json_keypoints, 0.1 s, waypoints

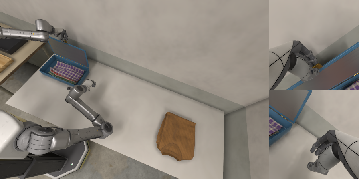R 557 -174 967, 17 0 -98, 98 -1 17, 30, tips 15 28 134, 25 74 135, 6 74 135, -11 74 131. L 804 181 1123, 0 1 -100, -100 0 0, 4, tips 17 -42 133, 25 -62 134, 6 -64 135, -11 -61 131. Base. Camera 143 -602 1982, 48 6 -87, 35 -93 14
{"right": {"points": [535.8, -175.0, 1085.6, 531.9, -174.2, 963.1, 581.1, -174.6, 971.7], "thumb": [14.8, 27.6, 134.3], "index": [25.2, 73.8, 135.2], "middle": [6.3, 73.8, 135.3], "ring": [-11.3, 73.9, 131.3]}, "left": {"points": [803.2, 180.5, 1243.4, 791.3, 181.2, 1123.3, 815.7, 181.1, 1123.4], "thumb": [17.3, -42.0, 132.6], "index": [24.6, -61.5, 134.3], "middle": [6.5, -63.7, 134.6], "ring": [-11.1, -60.9, 131.5]}, "base": [0.0, 0.0, 0.000]}

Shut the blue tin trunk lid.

{"right": {"points": [536.2, -174.8, 1085.7, 532.5, -174.3, 963.2, 581.4, -174.7, 971.8], "thumb": [14.4, 27.5, 134.3], "index": [25.1, 73.9, 135.2], "middle": [6.3, 73.9, 135.2], "ring": [-11.2, 74.4, 131.2]}, "left": {"points": [777.3, 181.4, 1243.2, 771.4, 181.3, 1122.6, 798.3, 181.3, 1124.2], "thumb": [16.3, -40.0, 133.6], "index": [24.6, -63.5, 135.3], "middle": [6.5, -63.6, 134.8], "ring": [-11.1, -64.9, 131.5]}, "base": [0.2, 0.9, 0.000]}
